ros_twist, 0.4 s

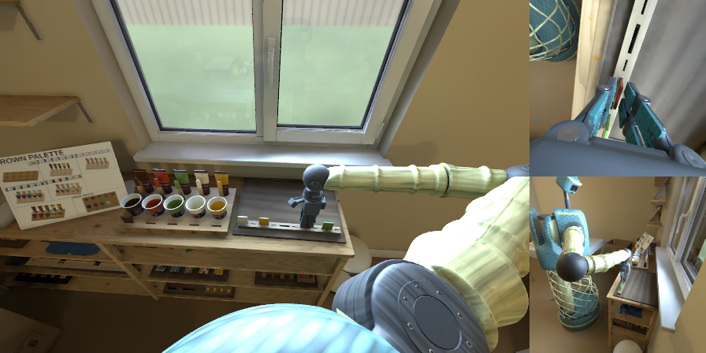R 401 -470 74, -1 0 -100, 75 -66 0, 16. Base. Head -37 42. Camera 117 -51 741, 60 -44 -67, -60 -80 0

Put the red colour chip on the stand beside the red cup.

twist: {linear: {x: 0.002, y: 0.001, z: 0.001}, angular: {x: 0.00, y: 0.00, z: 0.00}}
gripper: {position: 0.000}
cmd_vel: {linear: {x: 0.000, y: 0.000}, angular: {z: 0.000}}
head: {pan: 0.00, tilt: 0.00}
